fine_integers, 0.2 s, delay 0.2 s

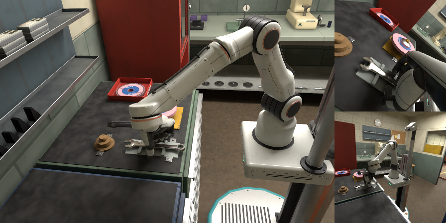R 538 219 4, 1 1 -100, 3 -100 -1, 15, tips 24 40 155, 24 93 156, 9 62 105, -14 57 93, -30 55 85. Base. Camera 336 896 667, 17 -80 -57, -98 -17 -5
53756,21950,434,-31345,-476,-136,1548,2403,4030,15464,2443,9267,15634,926,6151,10493,-1416,5738,9347,-2993,5512,8484,0,0,0

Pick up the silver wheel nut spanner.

53722,21955,23,-31320,-479,-147,1117,2404,4532,15462,2454,8936,15646,923,6178,10436,-1425,5743,9335,-2972,5559,8460,-2,-2,1
